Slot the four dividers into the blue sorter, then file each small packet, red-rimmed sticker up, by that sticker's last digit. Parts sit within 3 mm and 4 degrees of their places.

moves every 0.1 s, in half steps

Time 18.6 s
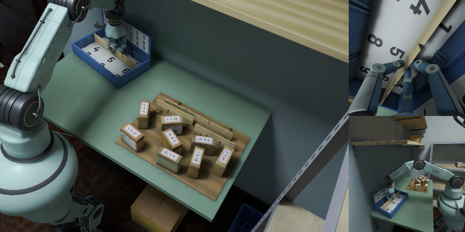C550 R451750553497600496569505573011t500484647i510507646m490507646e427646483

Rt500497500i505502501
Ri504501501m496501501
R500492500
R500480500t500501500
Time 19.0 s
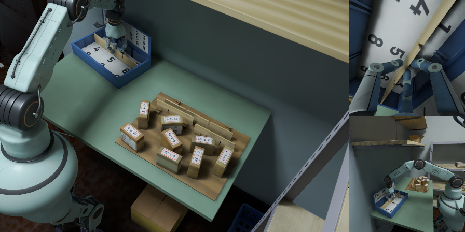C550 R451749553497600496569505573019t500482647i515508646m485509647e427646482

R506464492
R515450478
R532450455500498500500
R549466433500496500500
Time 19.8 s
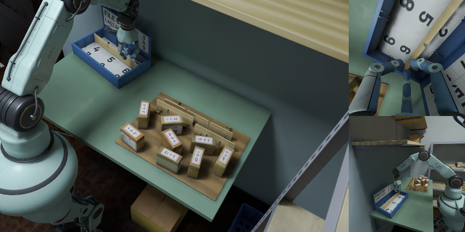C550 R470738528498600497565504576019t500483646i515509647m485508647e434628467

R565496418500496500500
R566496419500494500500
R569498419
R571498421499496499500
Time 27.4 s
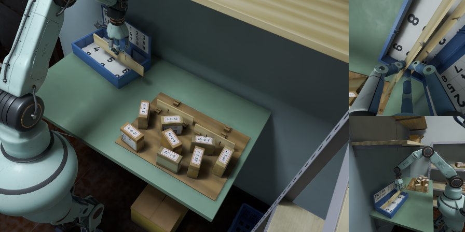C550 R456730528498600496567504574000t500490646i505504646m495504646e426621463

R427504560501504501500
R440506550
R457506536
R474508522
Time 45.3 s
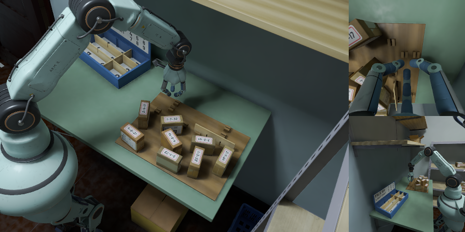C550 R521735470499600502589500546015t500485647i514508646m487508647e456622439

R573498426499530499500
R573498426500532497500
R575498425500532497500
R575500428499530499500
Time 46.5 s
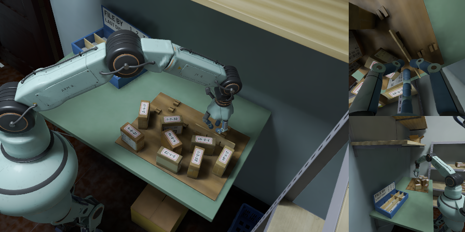C550 R561737430501600502600499496015t500485647i514508646m487508647e479642419

R504504496
hold
hold
hold
hold
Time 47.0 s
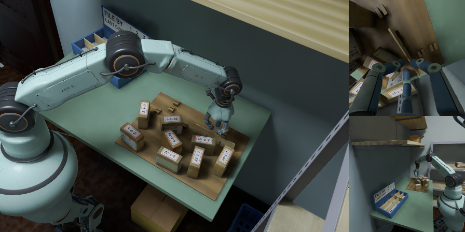C550 R561737430502600501600498496015t500485647i514508646m487508647e479643419

R500512500t500496500i503502500m497502500
R501526499
R501542499
R500548500
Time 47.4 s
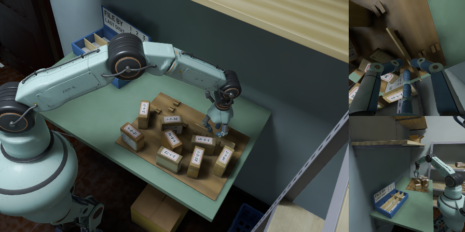C550 R561742430501600501600499496021t500481647i516509646m484509647e481645419

R500542500
R500524500
R500512500
hold
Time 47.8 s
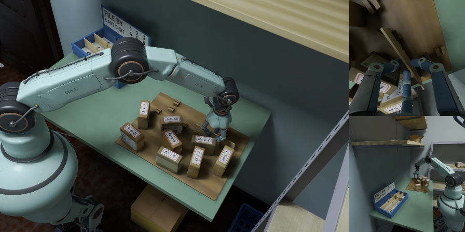C550 R561749430502600501600498496022t500481647i517510647m484510647e482648419

hold
hold
Rt500506500i496498500m504497500
hold
Rt500506500i496498500m504497500
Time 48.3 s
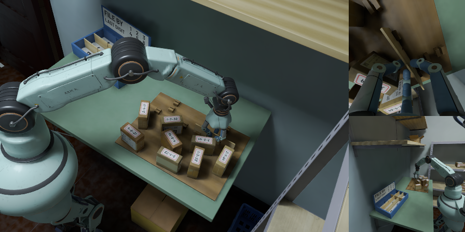C550 R561749430502600501600498496014t500486647i514508647m486507647e482648419

Rt500506500i496497500m505497500
Rt500506500i496497500m505498500
Rt500506500i496497500m505498500
Rt500501500i499500500m505497500
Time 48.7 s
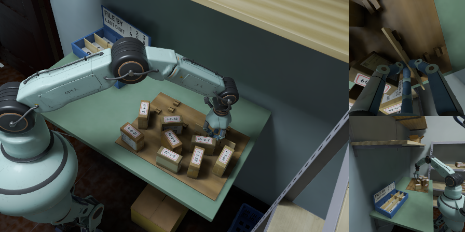C550 R561749430502600501600498496005t500492648i511506648m491505647e482648419

Rm505497499
Rt500505498i495497498m504498498
Rt500512494i487492492m510495493
R500500500t500517491i479487487m517491488
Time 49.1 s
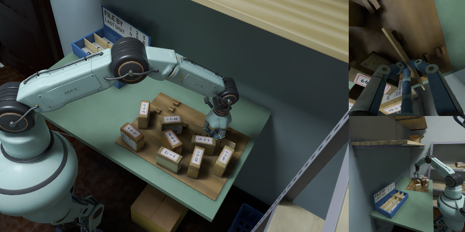C550 R561749430502600501600498496001t500493647i510506647m494504646e482648419

Rt500517490i478486484m519489485
R500494500i479487485
R500486500
R500470500
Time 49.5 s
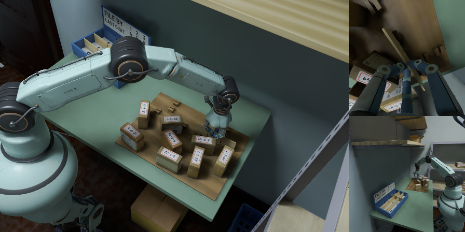C550 R561747430502600501600498497000t500494646i510506647m494503646e482648419

R500450500i480487486m518490487
R499428501500498500500
R493410504
R473410512500492500500
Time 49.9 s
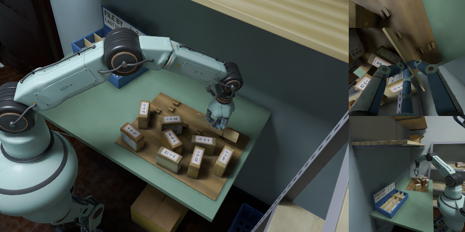C550 R561733430502600501600498497000t500494646i510506647m494503646e478640419

R446422522500484500500
R422446531499480501500
R407470537499478501500
R402490539500476503500
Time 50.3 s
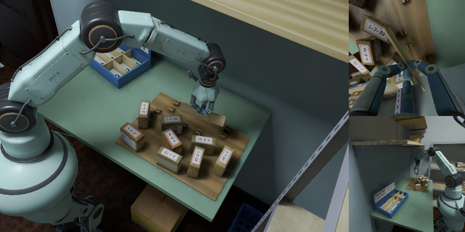C550 R543720438502600501599498514000t500494646i510506647m494503646e465623421

R400500541500476503500
R402504545501478501500
R403506547500478500500
R403506549499476501500
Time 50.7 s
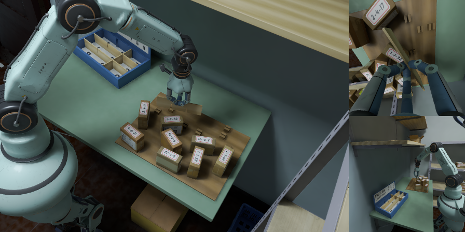C550 R521721448502600501595498531000t500494646i510506647m494503646e451612425

R406504552500476503500
R407504557500476503500
R411506558501476501500
R413506562501476501500
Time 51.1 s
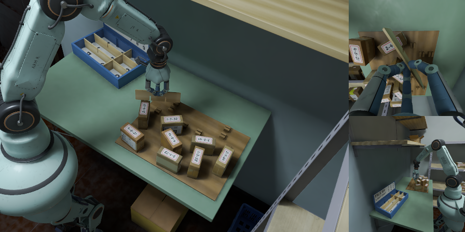C550 R501722461501600502588498548000t500494646i510506647m494503646e439606428

R416504565500476503500
R418504568500476503500
R421506571501476501500
R421506574501476501500
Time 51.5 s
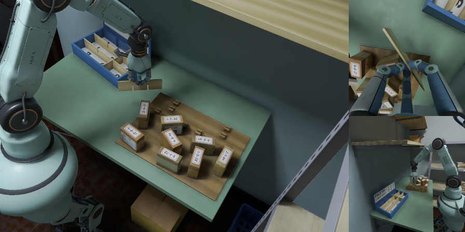C550 R483723476500600501577499563000t500494646i510506647m494503646e431604433

R424504577501476501500
R428504581501476501500
R432504582501476501500
R434506587501476501500
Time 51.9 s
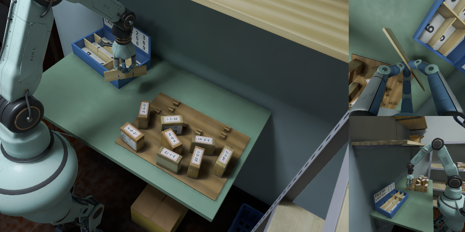C550 R467724494500600501565499576000t500494646i510506647m494503646e426604439

R436506590501476501500
R439506590501476501500
R443504591501476501500
R446504594501476501500
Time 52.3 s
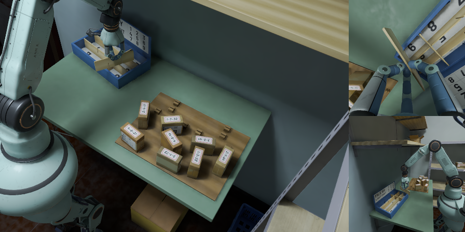C550 R454725514499600501550500587000t500494646i510506647m494503646e423609449

R452504594501478501500
R452506597503476500500
R455506597503476500500
R457506600503476503500
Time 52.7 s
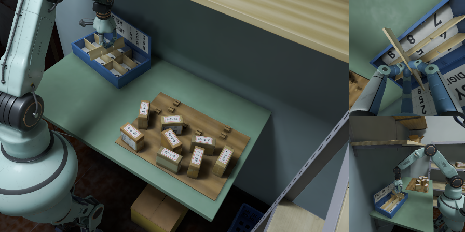C550 R444726535498600501533499594000t500494646i510506647m494503646e420617462

R462506596501480501500
R465508587503484500500
R471510573503490500500
R479512551
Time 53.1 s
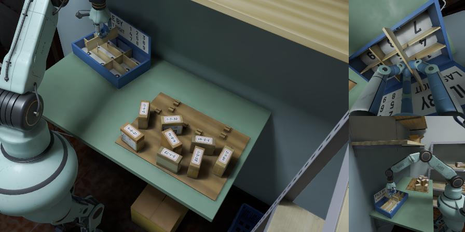C550 R436729553498600502523499597000t500494646i510506647m494503646e418628474

R488514528501498501500
R494510514
R499506504
hold
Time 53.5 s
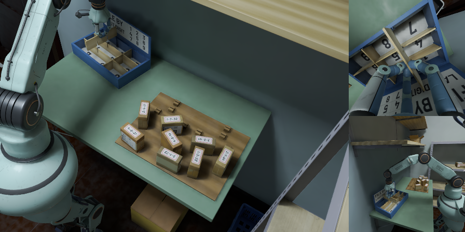C550 R435731556497600502523499597000t500494646i510506647m494503646e418632477

hold
hold
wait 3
R501510499503498500500
R503520497506498500500
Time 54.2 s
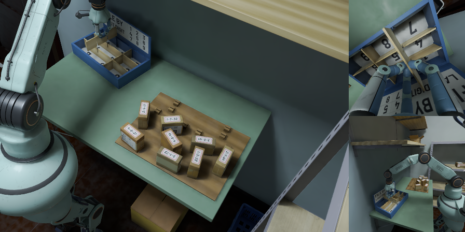C550 R435731555497600503522498598000t500494646i510506647m494503646e418632476

R501520496
R500516497
R497514497
R497512497
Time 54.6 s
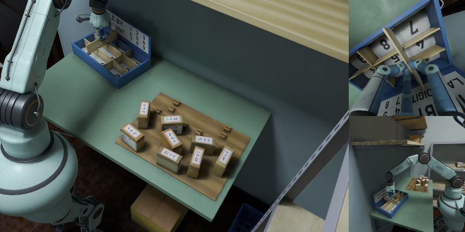C550 R435735555497600505522496598000t500494646i510506647m494503646e418632476

R499510499
R500510500
R503514503497500503500
R504520504496500504500
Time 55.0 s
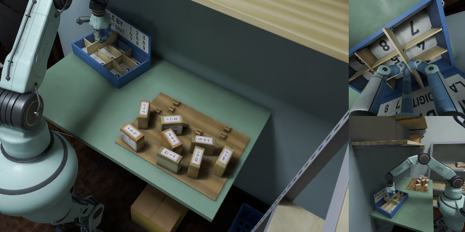C550 R435738555496600504522497598000t500494646i510506647m494503646e419633478

R503528503
R501536501
R500536500
R500532500
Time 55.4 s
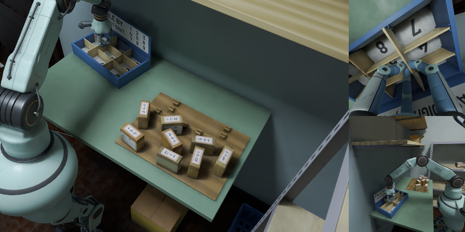C550 R435745555495600503522499598000t500494646i510506647m494503646e420638480

R501522501
R500514500
R500506500
hold
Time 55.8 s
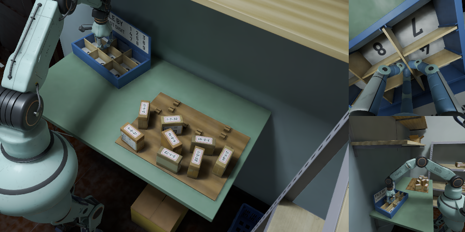C550 R436748555495600503522498598000t500494646i510506647m494503646e420639481

hold
Rt500508496i489493494m510495494
Rt500501500i499500500m501500500
Rt500498500i502501500m498501500
Rt500496500i503502500m497502500
Rt500492499i505503499m495503499
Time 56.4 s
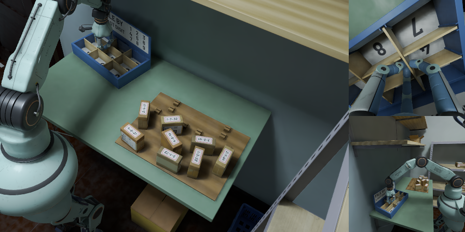C550 R436748555495600503522498598006t500491647i513508647m492505646e420639481

Ri505502499m495503500
Rt500495500i502501500
Ri499499500m496502501
R501492501m496502502
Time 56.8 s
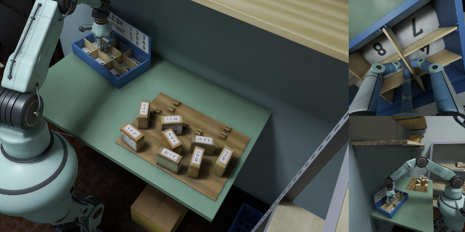C550 R435748555495600503522498598015t500485646i515509647m489506645e420639481

R501480501m496503502
R503460492500498500500i499499500m498502501
R506436477500494500500m500501500
R512430455500486500500m501499500
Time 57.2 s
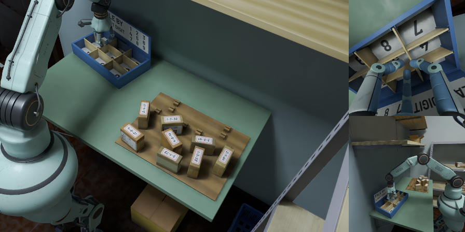C550 R437738552495600503518498598016t500485647i514508647m486509647e420634478

R521440427501476499500
R527454407500468497500
R528466400500464497500
R530472399499462499500
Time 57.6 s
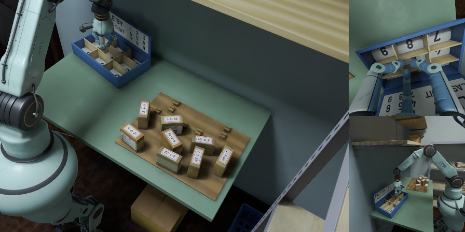C550 R442728532496600503494496600015t500485647i514508647m487508647e420618463

R531476397499464499500
R531480397497464497500
R530480396499462496500
R530480396500462497500
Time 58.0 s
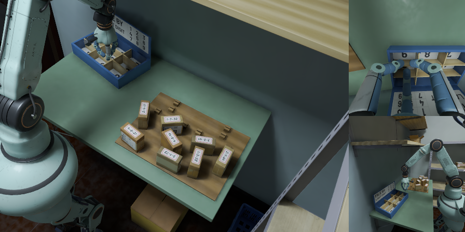C550 R449723510497600503467497594015t500485647i514508647m487507647e420607448

R531482397499464499500
R531482397497464497500
R530482399497464497500
R531482397499462499500
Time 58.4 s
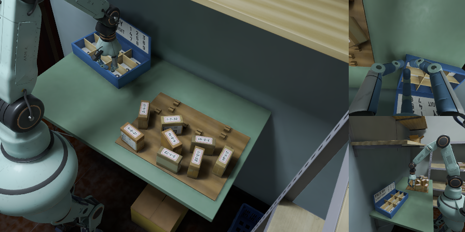C550 R456719487498600502442497582015t500485647i514508647m487507647e418600434

R531482397499462499500
R533482396497464497500
R531482397497464497500
R531482397497462497500
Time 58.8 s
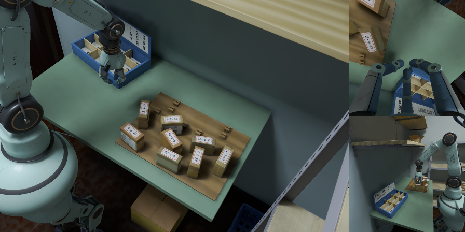C550 R462716467499600502424498565015t500485647i514508647m487507647e414596421

R531482397497464497500
R533482396497464497500
R533482399497464497500
R531484400497464497500
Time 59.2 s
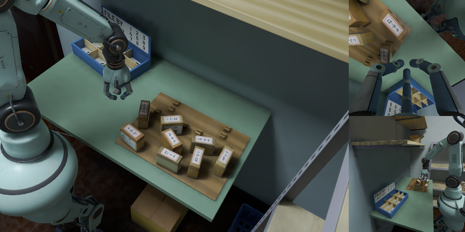C550 R469711442500600501408499539015t500485647i514508647m487507647e408593413

R533486402497464497500
R530490410497472500500
R524494424497482500500
R519498445497490497500
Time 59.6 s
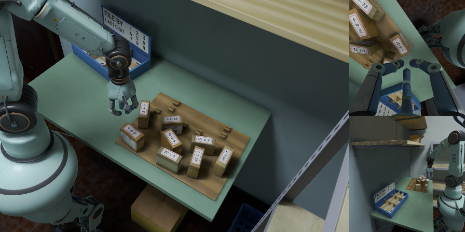C550 R475709423500600501402500521015t500485647i514508647m487507647e406593411

R513502465
R507504482
R504504493499500501500
R501502499
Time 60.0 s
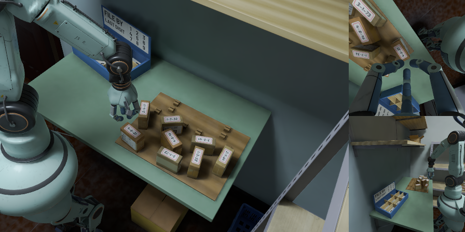C550 R476710420500600500402500520015t500485647i514508647m487507647e407593411

hold
hold
hold
R500506500t500488500i510506500m490506500
R501514499t500478500i520512500m479512500
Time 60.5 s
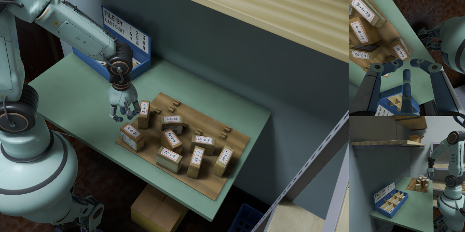C550 R476711419500600500402500520025t500479647i518510647m483510647e408593411

R500518497t500469500i529517500m470517500
R500518497t500464500i533519500m466520500
R501520499t500468499i529517499m471517499
R501520499t500479499i519511499
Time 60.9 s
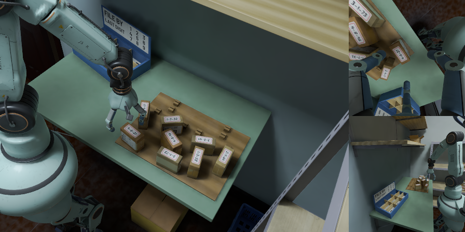C550 R476715419500600500402500520108t500438647i553531647m446531647e411594411

R499520499
R499520499t500497500
R500520500
R501518499
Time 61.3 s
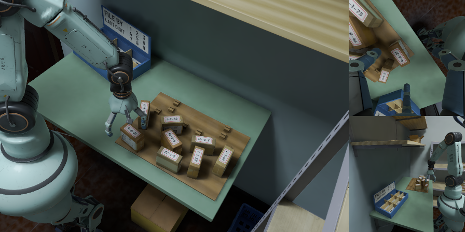C550 R476720419500600500402500520120t500432646i559534646m441534646e414594412

R501518499
R500520500499500501500
R500520500
R500520500
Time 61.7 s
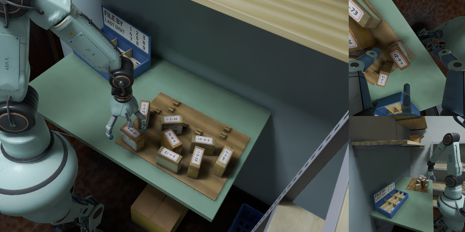C550 R476724419500600499402500520120t500432646i559534646m441534646e419595413

R499520499
R499520499
R500518500
R501518501
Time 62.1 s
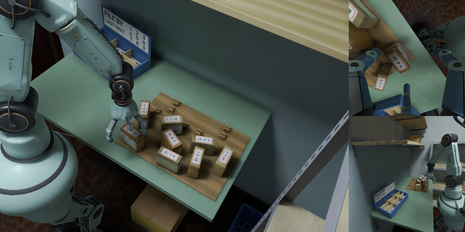C550 R476728418500600499402500520120t500432646i559534646m441534646e422596413

R500520500
R500520500
R500520500
R500520500
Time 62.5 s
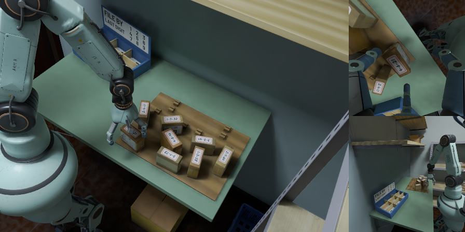C550 R476733419500600500402500520120t500432646i559534646m441534646e426598414

R500520500
R500520500
R500526500
R500532500
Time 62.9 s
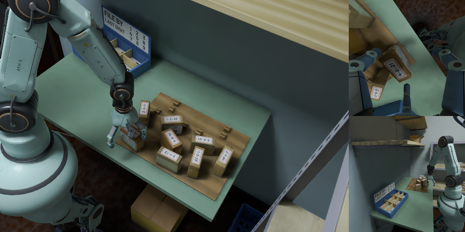C550 R476738419499600500402500520120t500432646i559534646m441534646e431599415

R500530500
R500522500
R500512500
hold
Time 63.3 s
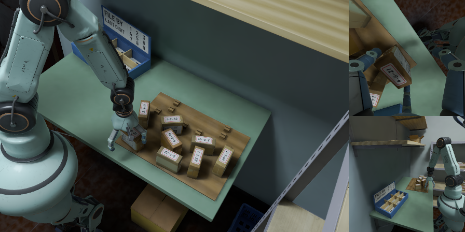C550 R476742419499600500402500520120t500432646i559534646m441534646e436602416

hold
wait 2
Rt500508500i491495500m509495500
hold
Rt500506500i495497500m505497500
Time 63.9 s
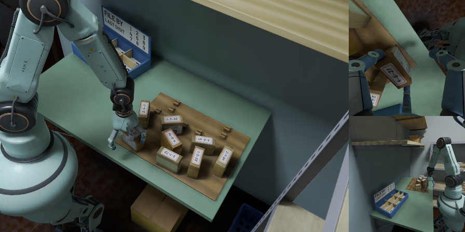C550 R476742419500600500402500520105t500439647i552530646m448530646e436602416

Rt500501500i497498500m503498500
Rt500497500i498499500
Rt500499500i495497500m506497500
R500496500
R500486500t500505500i494496500m507496500
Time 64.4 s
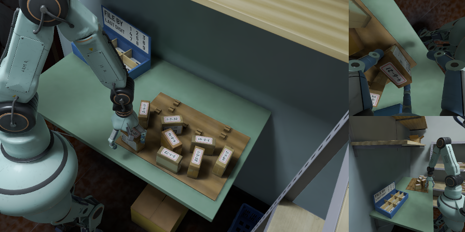C550 R476742419500600500402500520101t500437647i548527646m451529646e436601416

R499468501t500506500i494497500m505496500
R497448503t500507500m505495500
R487440521t500504500i498499500m503495500
R470440549
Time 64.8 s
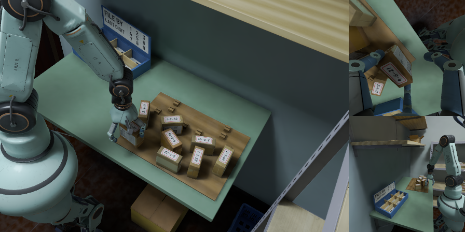C550 R475732420500600500402500520095t500439646i543525646m453529646e425597415

R454456573t500502500i501501500m502495500
R445474587i502501500m502496500
R443488588
R442494592i502501500m501497500
